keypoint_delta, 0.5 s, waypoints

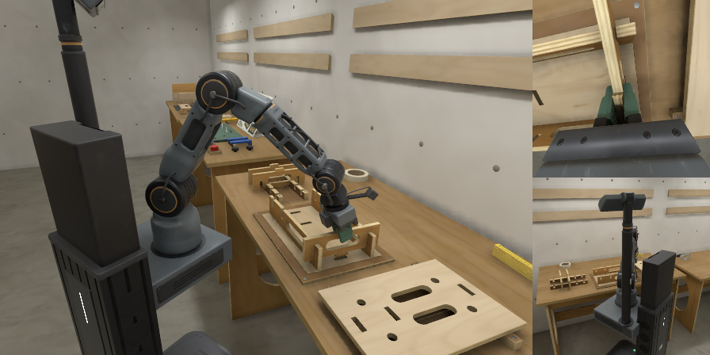R 213 475 788, 30 95 11, 35 0 -94, 12. Base. Camera 563, 0 36 93, 100 0 0

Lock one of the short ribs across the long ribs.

R500512500504501489496501511 B500500500
